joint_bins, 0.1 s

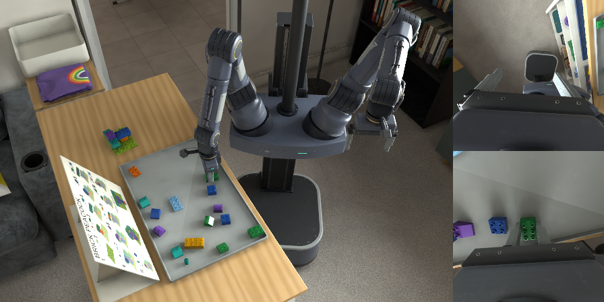R joints -26 28 -52 132 8 23 44, 311 -294 26, 0 0 -100, -95 -32 0, 30. L joints -13 5 1 94 -19 87 17, 387 219 309, 0 0 -100, 0 -100 0, 110. Torso joints 542. Base. Camera 1352 -136 1348, -66 -6 -75, -7 100 -1

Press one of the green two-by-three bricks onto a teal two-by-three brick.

115 121 115 127 121 137 134 0 128 128 128 128 128 128 128 255 128 128 128 128
